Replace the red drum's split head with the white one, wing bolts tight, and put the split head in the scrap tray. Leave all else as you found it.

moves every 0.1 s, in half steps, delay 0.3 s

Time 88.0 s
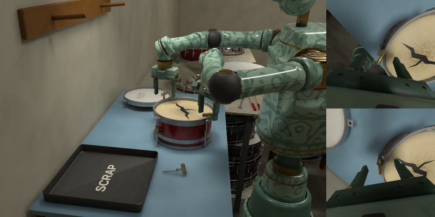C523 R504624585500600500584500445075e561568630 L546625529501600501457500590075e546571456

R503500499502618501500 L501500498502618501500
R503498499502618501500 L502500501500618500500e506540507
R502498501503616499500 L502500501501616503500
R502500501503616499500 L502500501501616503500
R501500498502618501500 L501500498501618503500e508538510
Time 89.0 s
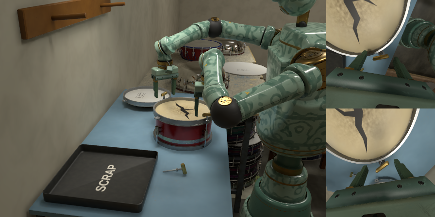C523 R504624585500600500406500467075e561554627 L546625529500600501598500479075e550591459

hold
R503498499 L503498499
L503498499499500502460
L503498499499500502464
hold
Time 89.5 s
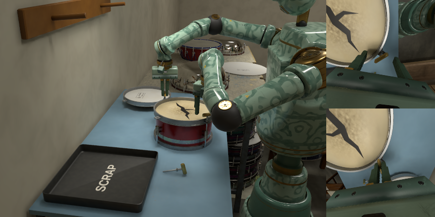C523 R504624586500600500400500497007e561551626 L546625529501600501587500451066e550593460

hold
R503498499498492499500 L500500500501492498500
R503498499498450499500 L500498500501450498500e495490496
R503498499498406499500 L500498500500406500500
R503498499496386498500 L500498500498386499500
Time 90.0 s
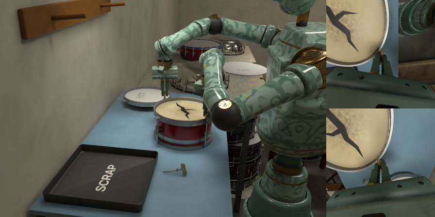C523 R504624586500600500400500496007e561552626 L546625529500600500587500451007e550593460

R503498497497382497500 L503498499498382499500e492462490
R503498497497380497500 L503500499498382499500
R502498496497380497500 L502500501499382497500
R501498498497380497500e501522503 L502500501499382497500
R501496498497382497500 L502500501499382497500
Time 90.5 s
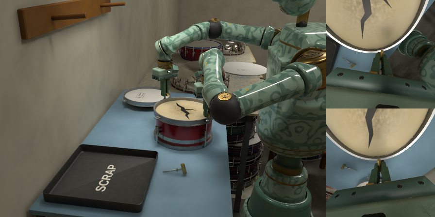C523 R504624586499600501433500426007e561557629 L546625529500600501596500529007e548586458

R503496499497382497500 L502500501499382497500e495466497
R503496499496382498500 L503500499500382496500
R503496499496380498500 L503500499500382496500
R501496498498380499500 L503500499500382496500
R501496498498382499500 L502500501499382497500
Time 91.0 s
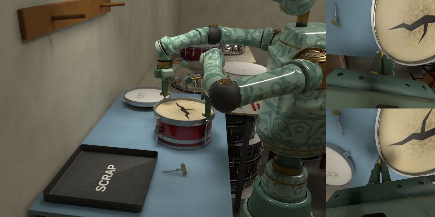C523 R504624586500600500537500407007e561564630 L546625529499600501516499599007e547576457

R501496498496384498500 L502500501499382497500e498472499
R500496500496382498500 L503500499499382497500
R500496500496382500500 L503500499501382498500
R500496500496382500500 L503500499501382498500
R500496500498382499500 L503500499499382497500
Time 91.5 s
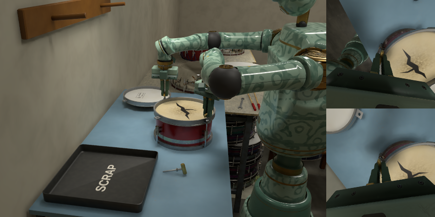C523 R504624586500600501600500504007e561573629 L546625529500600500412500548007e546564457

R500496500498384499500 L503500499500382496500
R500496500498382499500 L503500499499382497500
R500494500498382499500 L503500499499382497500e502474505
R502494501498382499500 L503500499499382497500
R502494501498382499500 L504500500499382497500
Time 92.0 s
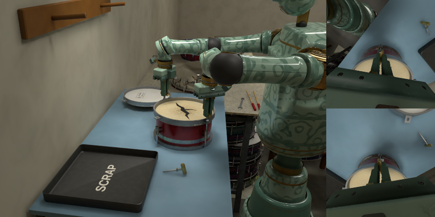C523 R504624586500600500551500586007e562578629 L546625529500600501413500452007e546556458

R500494500498382499500 L504500500499382497500
R500494500498382499500 L504500500500382496500
R502494501498390499540 L504500500500392496540
R502496501500432500540 L504500500500432496540
R503498499500476500538 L502500501501476498536
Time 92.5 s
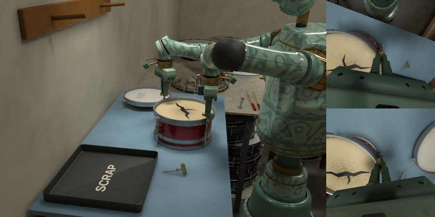C523 R504624585500600500445500583007e562584626 L546624529499600501505501400007e547547460

hold
hold
hold
R503500499500550500516 L502498501500550500515
R503500499500600500500 L500498500502598501500
